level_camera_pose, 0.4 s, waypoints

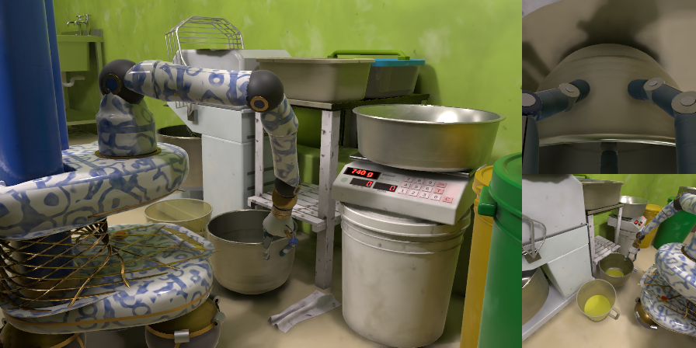R 39 590 1263, -15 94 29, -99 -16 2, 44, tips 0 -29 146, 25 14 147, -27 16 147. Camera 769, 0 26 96, 100 -1 0
R510648566485594529401484502044t500500500i500500500m500500500

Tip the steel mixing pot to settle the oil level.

R509658566487596525401486503028t500508500i492495500m506496500
